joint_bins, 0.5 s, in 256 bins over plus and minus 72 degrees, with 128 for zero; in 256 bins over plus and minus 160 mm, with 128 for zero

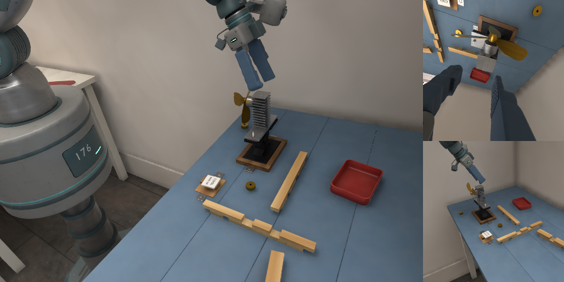R joints -23 37 99 -39 27 73, 665 185 1041, 44 -13 -89, 29 96 1, 60. Torso joints 278. Base. Camera 733 -509 1340, -28 77 -58, 96 25 -12

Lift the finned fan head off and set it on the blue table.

129 135 130 114 120 141 169 128 128 128 128
